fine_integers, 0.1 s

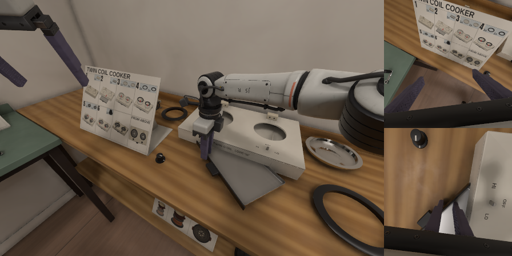R 520 51 33, -3 -1 -100, 96 -29 -2, 25. L 405 425 315, 34 17 -93, 35 -94 -4, 128. Base. Head 13 37. Camera 152 21 428, 78 18 -60, 23 -97 0
52033,5130,3274,-25153,-18694,404,2500,40518,42522,31549,-29378,-5215,-5595,12800,0,0,0,2287,6513

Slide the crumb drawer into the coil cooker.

53185,3994,5073,-25217,-19210,160,1510,40712,42398,31517,-29371,-5207,-5560,12800,28,2,-2,2287,6515
